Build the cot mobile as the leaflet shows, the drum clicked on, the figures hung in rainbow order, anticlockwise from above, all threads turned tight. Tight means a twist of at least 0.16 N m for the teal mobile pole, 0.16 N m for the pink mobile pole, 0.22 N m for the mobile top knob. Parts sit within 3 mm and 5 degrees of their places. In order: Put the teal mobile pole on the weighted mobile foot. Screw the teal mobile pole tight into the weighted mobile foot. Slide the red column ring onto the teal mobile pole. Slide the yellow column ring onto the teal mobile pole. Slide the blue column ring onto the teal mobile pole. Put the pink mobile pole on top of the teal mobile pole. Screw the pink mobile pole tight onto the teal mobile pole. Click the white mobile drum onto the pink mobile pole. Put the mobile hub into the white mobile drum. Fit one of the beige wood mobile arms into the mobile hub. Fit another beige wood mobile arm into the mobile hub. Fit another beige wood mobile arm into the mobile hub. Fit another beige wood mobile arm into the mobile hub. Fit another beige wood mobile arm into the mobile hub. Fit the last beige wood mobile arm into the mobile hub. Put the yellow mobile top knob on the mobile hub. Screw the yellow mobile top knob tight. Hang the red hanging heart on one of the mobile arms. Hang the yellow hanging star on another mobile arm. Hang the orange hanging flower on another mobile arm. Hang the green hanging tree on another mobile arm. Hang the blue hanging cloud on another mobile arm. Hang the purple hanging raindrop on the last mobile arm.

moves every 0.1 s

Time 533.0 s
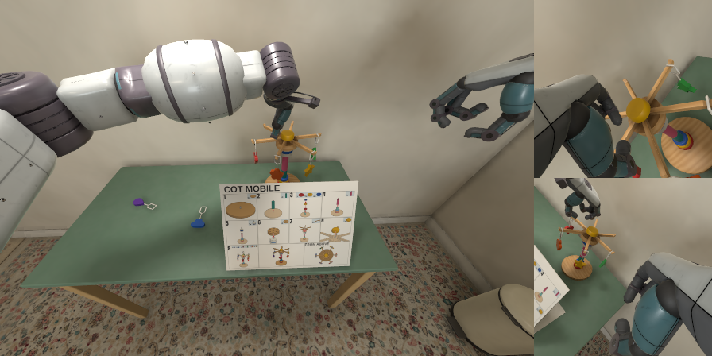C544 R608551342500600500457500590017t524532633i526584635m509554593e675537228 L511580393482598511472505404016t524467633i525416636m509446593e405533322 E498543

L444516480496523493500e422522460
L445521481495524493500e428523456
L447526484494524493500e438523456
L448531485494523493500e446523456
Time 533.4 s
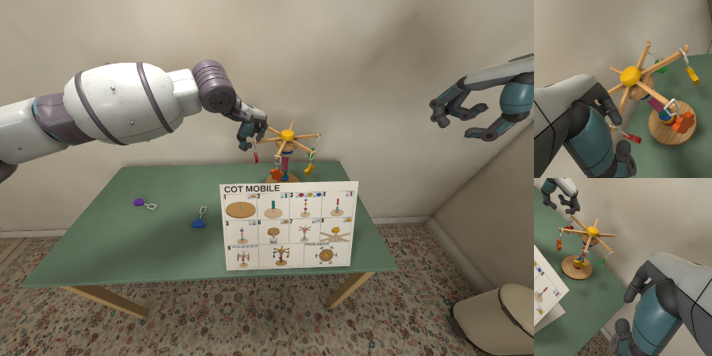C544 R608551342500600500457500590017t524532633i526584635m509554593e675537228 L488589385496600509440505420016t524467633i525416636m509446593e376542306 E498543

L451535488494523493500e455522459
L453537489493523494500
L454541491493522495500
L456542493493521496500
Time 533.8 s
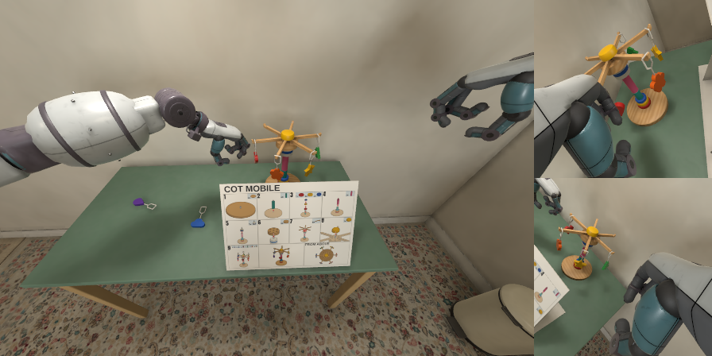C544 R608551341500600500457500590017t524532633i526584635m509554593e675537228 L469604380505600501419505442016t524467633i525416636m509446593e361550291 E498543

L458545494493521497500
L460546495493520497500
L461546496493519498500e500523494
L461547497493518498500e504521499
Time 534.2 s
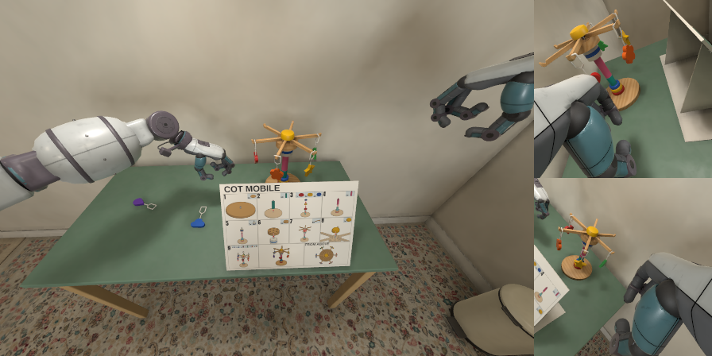C544 R608551342500600500457500590017t524532633i526584635m509554593e675537228 L453622377508599491406504466016t524467633i525416636m509446593e359561286 E498543

L463547497494518499500e508520503
L463548497494518500500e511520506
L465546498494517500500e514518510
L467544499494515500500
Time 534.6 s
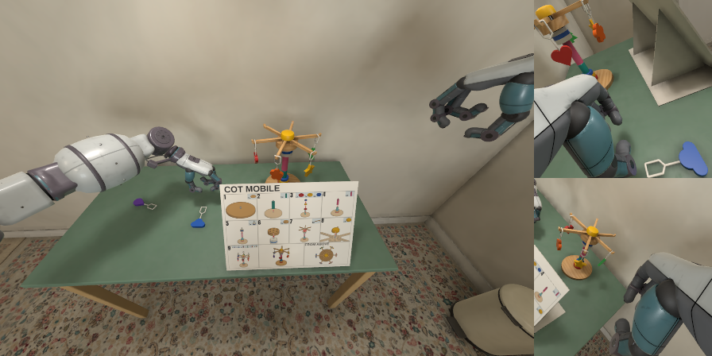C544 R608551342500600500457500590017t524532633i526584635m509554593e675537228 L440638376507598482401504487016t524467633i525416636m509446593e362569288 E498543

L474535499496512501500
L482524500498508501500
L491511500499504502500
L497504500
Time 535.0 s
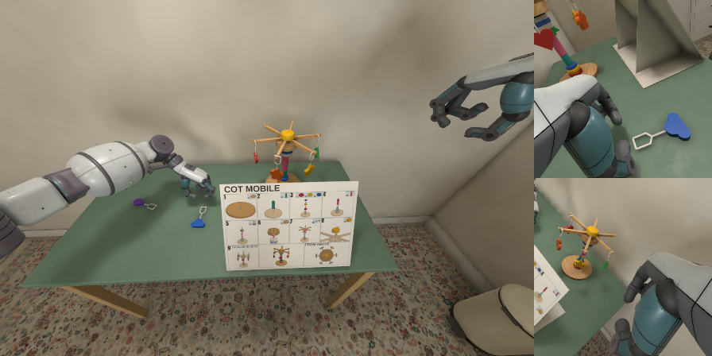C544 R608551342500600500457500590017t524532633i526584635m509554593e675537228 L432649375504597478400504499016t524467633i525416636m509446593e366574290 E498543

hold
hold
L500500500500500500500
hold
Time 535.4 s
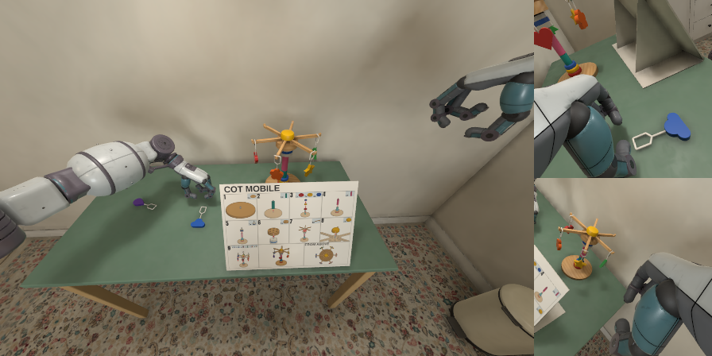C544 R608551342500600500457500590017t524532633i526584635m509554593e675537228 L432649375504597478400503499016t524467633i525416636m509446593e366573290 E498543

hold
L500506497
L500513493500501500500
L500523489
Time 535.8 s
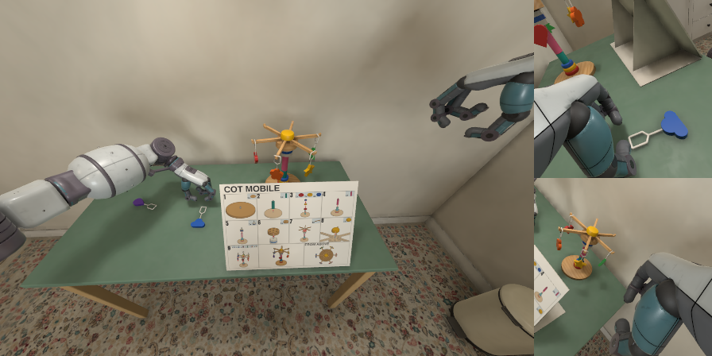C544 R608551342500600500457500590017t524532633i526584635m509554593e675537228 L432652374503597477400503500016t524467633i525416636m509446593e366574290 E498543

L500528487e498509494
L500526490
L500520495
L500513499
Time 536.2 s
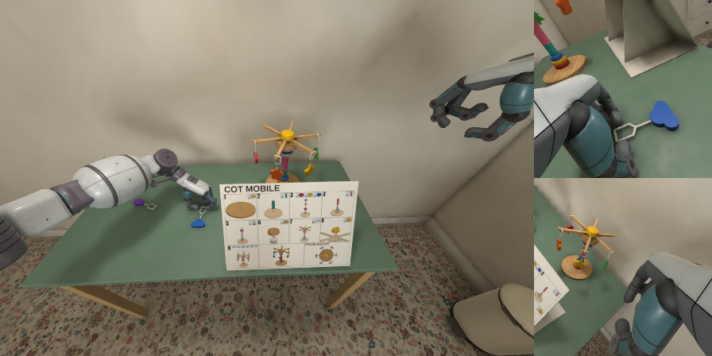C544 R608551342500600500457500590017t524532633i526584635m509554593e675537228 L432661370503597477400504500016t524467633i525416636m509446593e366578288 E498543

L500508500
L500503501
hold
hold
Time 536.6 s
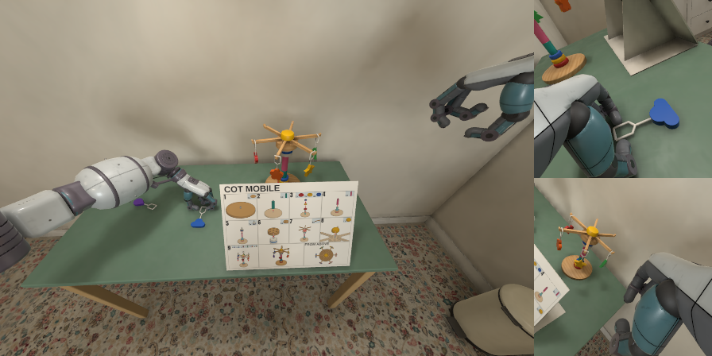C544 R608551342500600500457500590017t524532633i526584635m509554593e675537229 L432663371503597478400503500016t525467633i525416636m509446593e366579288 E498543

hold
hold
Lt499499501i501503500
L500501500t499495501i501506500
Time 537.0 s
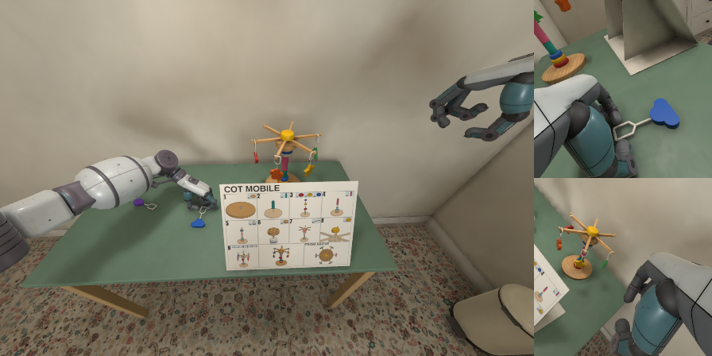C544 R608551342500600500457500590017t524532633i526584635m509554593e675537229 L432663371503597478400503500015t525467633i526417636m509446593e366579288 E498543

Lt499491501
Lt499490500i500505500
Li500505500
Lt500505499i500502499
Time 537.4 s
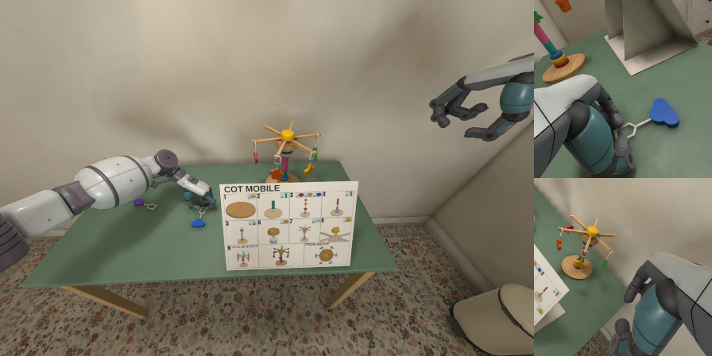C544 R608551342500600500457500590017t524532633i526584635m509554593e675537229 L432662371503597478400503500006t524460634i526421636m509446593e366579288 E498543

Lt500504499i501503498m500500497
Lt500503499m500501496
L500497499t499500500i501503499
L499490499m500500496
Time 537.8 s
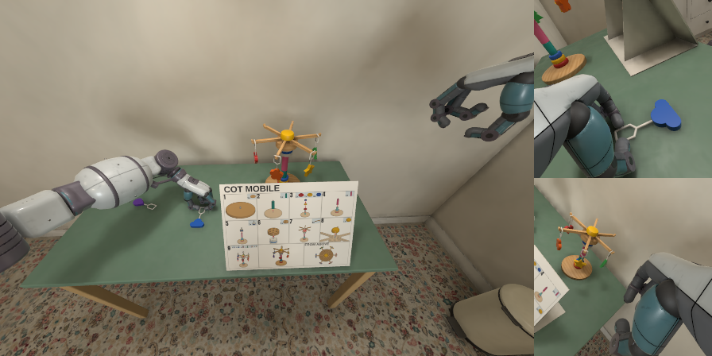C544 R608551342500600500457500590017t524532633i526584635m509554593e675537228 L432662370503597477400503500008t524464633i527424635m509447589e366579288 E498543

L499474500t500498500i500502500
L501460501i500502500m500499497e491481499
L505450504502501500500e491477501
L510448507503501500500t501497499i500503499e494478502
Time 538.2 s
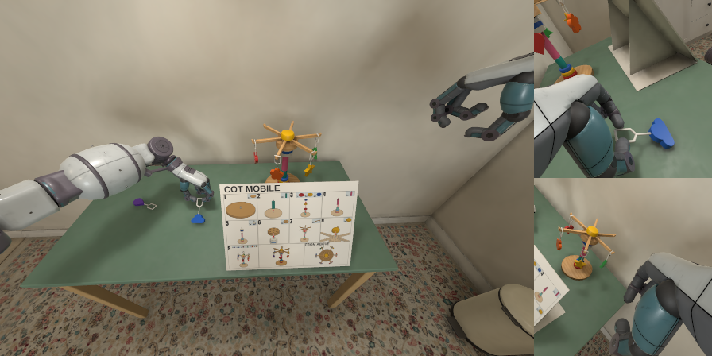C544 R608551342500600500457500590017t524532633i526584635m509554593e675536228 L433646371503598479400503501009t524464633i527424636m509445586e363572287 E498543

L518450515506501499500e499482506
L525453522509501499500e504483511
L528457526510501500500e508484514
L529455528511500501500
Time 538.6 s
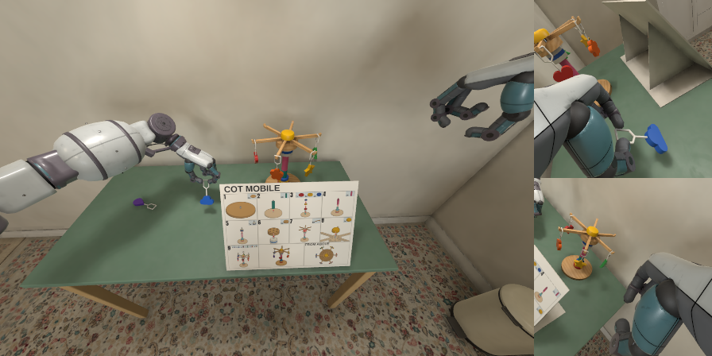C544 R608551342500600500457500590017t524532633i526584635m509554593e675537228 L443627381503600491400503502009t524464633i526424636m509445586e364565291 E498543

L527455529511499502500
L526455529511498502500
L525455529510498503500e513478517
L524455530510498503500e515476519
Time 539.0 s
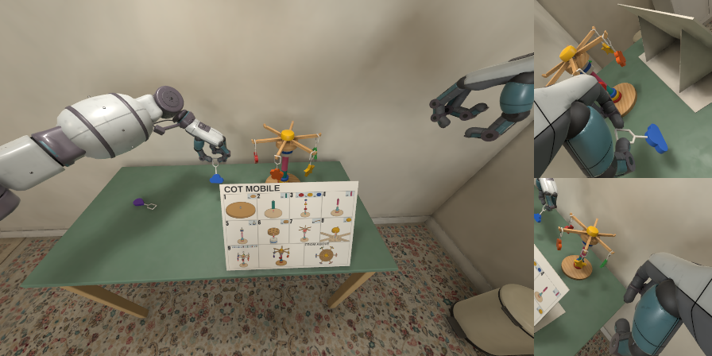C544 R608551342500600500457500590017t524532633i526584635m509554593e675537228 L453609393499600506400499500009t524464633i526424636m509445586e369558298 E498543

L524454531510498504500e518475520
L524456531509498504500e520478519
L524455532510497504500e521475519
L525457531510497505500
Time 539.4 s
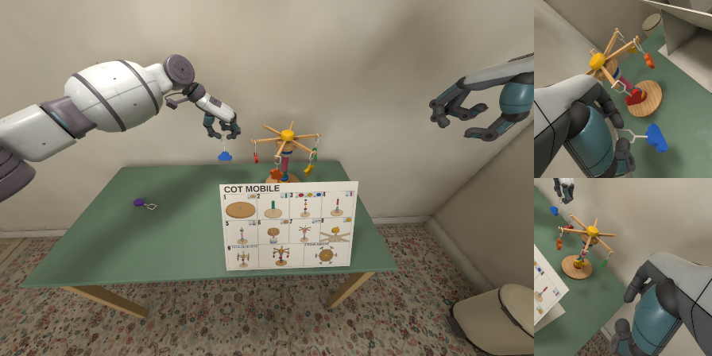C544 R608551342500600500457500590017t524532633i526584635m509554593e675537228 L461593405494598517400495497009t524464633i526424636m509445586e377548306 E498543

L527457532510498505500
L528459533509498505500
L530462534509498504500e533475520
L533465534509499504500
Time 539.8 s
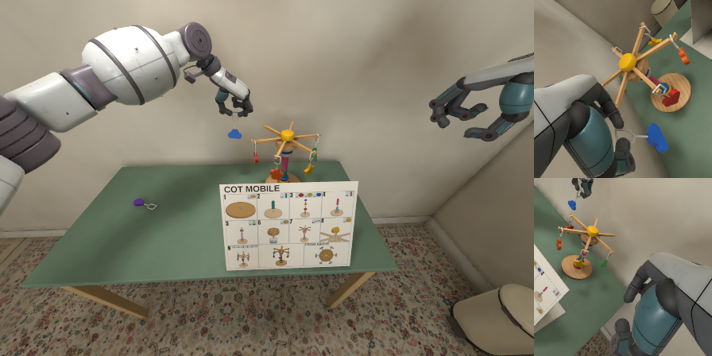C544 R608551342500600500457500590017t524532633i526584635m509554593e675537228 L474574421487595530401488493009t524464633i526424636m509445586e390539315 E498543

L536469534510500504500
L539474534510501504500
L543483534509502502500e546488518
L547492532509504501500e547494517
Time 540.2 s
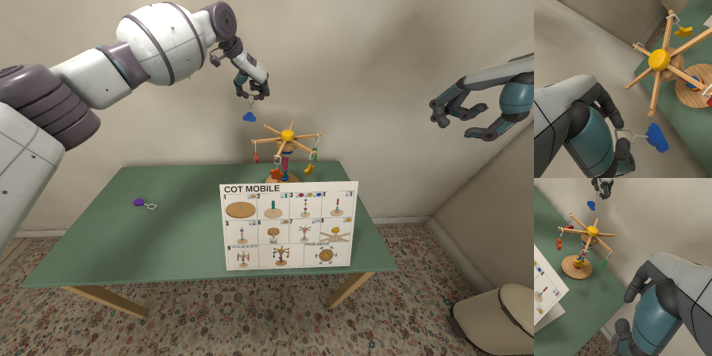C544 R608551342500600500457500590017t524532633i526584635m509554593e675537229 L490565435484590541401485493009t524464633i526424636m509445586e408531324 E498543

L549504528508506499500e546504515
L550514525508508497500e543512513
L549523520507509495500e539519511
L546533515505511495500e537525508
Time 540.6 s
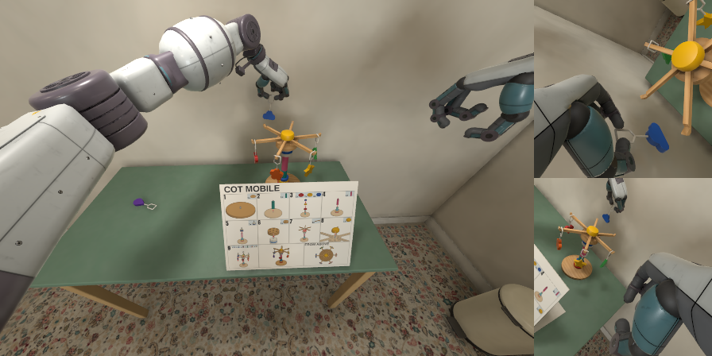C544 R608551342500600500457500590017t524532633i526584635m509554593e675537229 L507569444491586549401489501009t524464633i526424636m509445586e427535329 E498543

L544538511504512494500e536529507
L542541509503512493500e535529504
L539543506502511492500
L535539504501511493500
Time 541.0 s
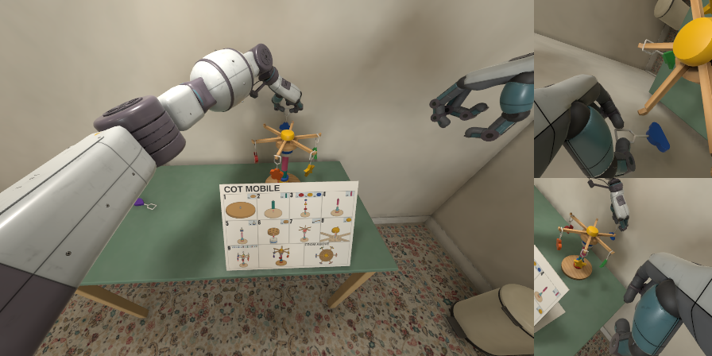C544 R608551342500600500457500590017t524532633i526584635m509554593e675537228 L527586448509585553402499519009t525464633i526424636m509445586e442546331 E498543

L526532502500508495500
L517521501500505497500
L508510501501502498500
L502503500501501499500
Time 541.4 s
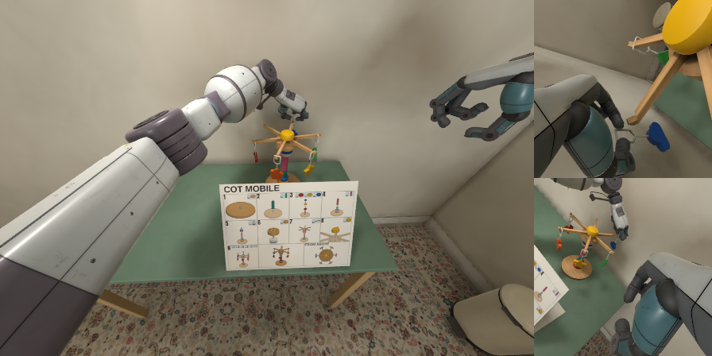C544 R608551342500600500457500590017t524532633i526584635m509554593e675537228 L534594449517584552403503526009t525464633i526424636m509445586e452551331 E498543

hold
hold
hold
L499498494500497501500
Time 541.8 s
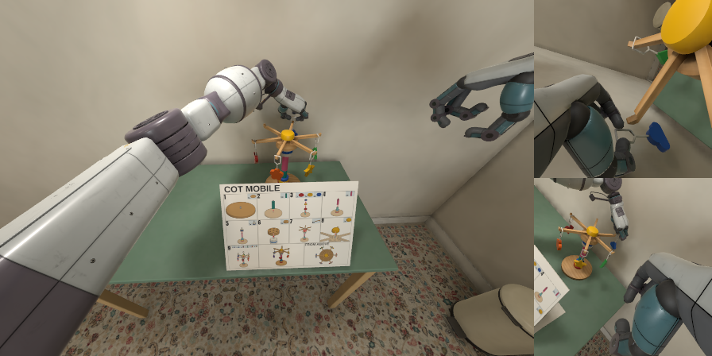C544 R608551342500600500457500590017t524532633i526584635m509554593e675537228 L534594449516584552403503525009t525464633i526424636m509445586e452552331 E498543

L498496487500494502500
L496496481500493502500
L495497479500495501500e463500497
L496500481500497500500
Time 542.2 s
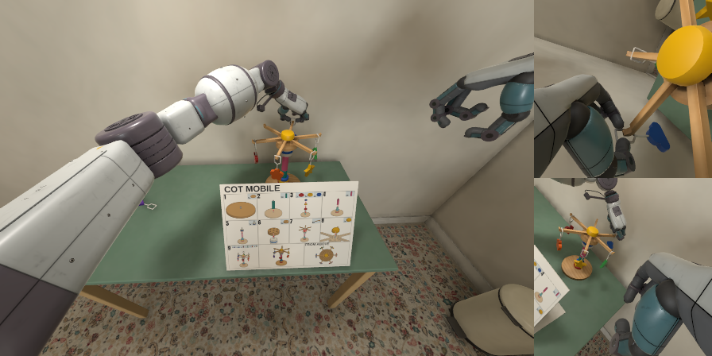C544 R608551342500600500457500590017t524532633i526584635m509554593e676537228 L532592441510584554401500517009t525464633i526424636m509445586e438553330 E498543

L497502485500499500500
L498507490
L499508494
L499508497
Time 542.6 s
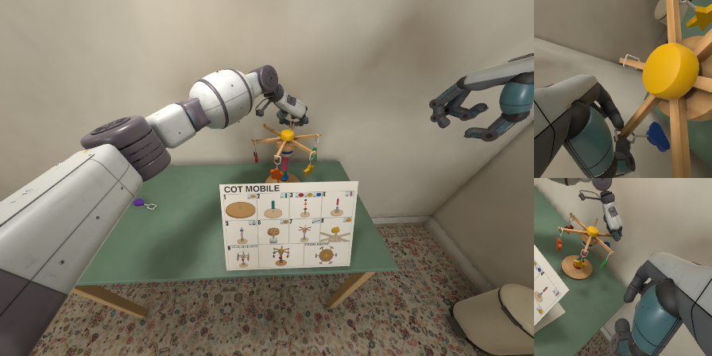C544 R608551342500600500457500590017t524532633i526584635m509554593e675537228 L531595437509584554401501516009t525464633i526424636m509445586e431554329 E498543

L500505499
hold
hold
L500500500
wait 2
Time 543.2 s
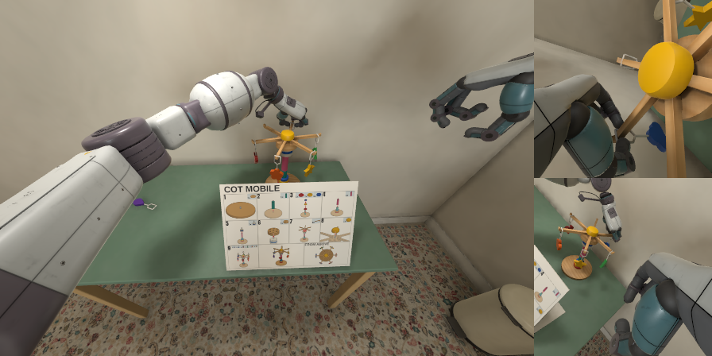C544 R608551342500600500457500590017t524532633i526584635m509554593e675537228 L531596437510584553401501517009t525464633i526424636m509445586e431555329 E498543

L508501498t501495498i501504498m500500499
L514501496t501493497i501506497m500500497
L513501496t501492497i501507497m500500496
Lm500500496
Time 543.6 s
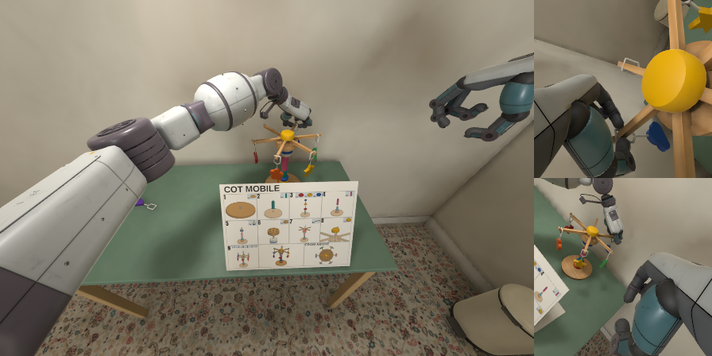C544 R608551342500600500457500590017t524532633i526584635m509554593e675537228 L535596436509584553401500517009t525464633i526424636m509445582e433555329 E498543

L498500501m500499497
L495500502t500494498i501505498
Lt500498499i500502499m500500501
Lt500501500i500499500m500501502
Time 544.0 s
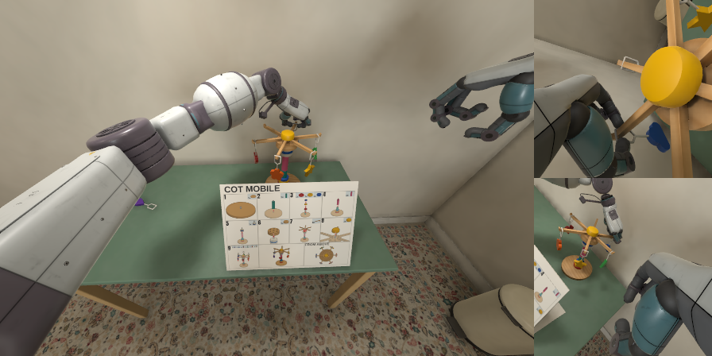C544 R608551342500600500457500590017t524532633i526584635m509554593e675537228 L534596437510584553401501517009t524464633i526424636m509445581e433555329 E498543

L500500501
Lt500502500i500499500
L500500500t500502500i500498500
L500499500t500504500i499497500
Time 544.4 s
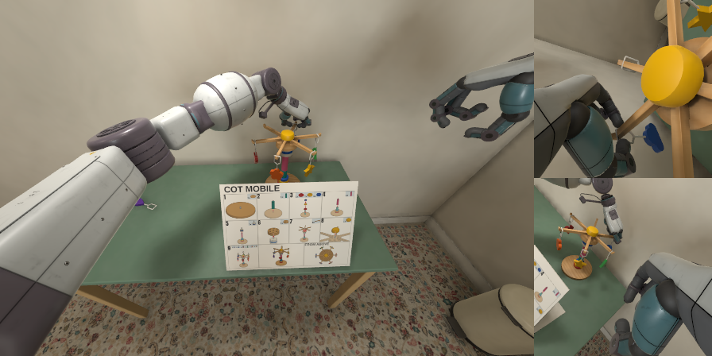C544 R608551342500600500457500590017t524532633i526584635m509554593e675537228 L534596437510584553401501517011t524466633i526422636m509446582e433555329 E498543

L500495500t500505500i499493500m500500504
L500488500t500503500m500500507
L498479498500501500500t499500500i500496499m500500508e497486502
L494473496499502501500t500498500i500499499m500500506
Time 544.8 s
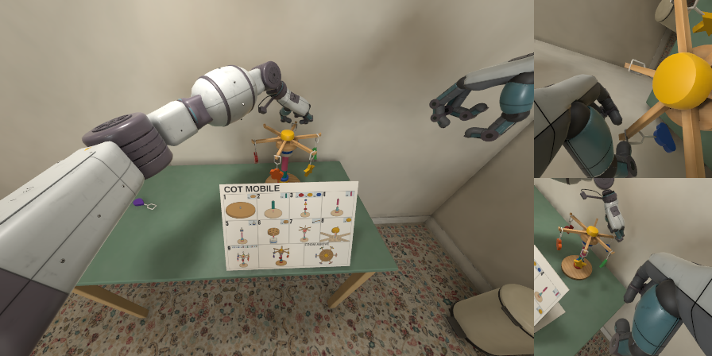C544 R608551342500600500457500590017t524532633i526584635m509554593e675537228 L533590436510584553402500517017t524469633i526416635m509446590e433553329 E498543

L481473492496505502500m500500504
L468479487493509503500t500499500
L455488484491513504500
L448495481490516506500e482492497
